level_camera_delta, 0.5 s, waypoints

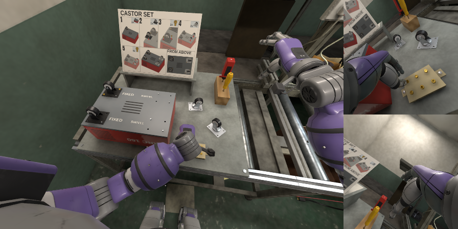R 317 259 416, -1 71 71, -2 -71 71, 96, tips 15 -12 123, 21 106 124, 4 106 125, -13 107 122. L 76 570 250, 0 100 1, -14 1 -99, 18, tips 15 -30 125, 21 -63 125, 4 -63 125, -12 -63 122. Base. Head 9 55. Camera 632, 0 82 57, 100 0 0

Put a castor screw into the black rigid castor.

Rt500500500r500500500 L503526492t500500499i500500500m500500500r500500500
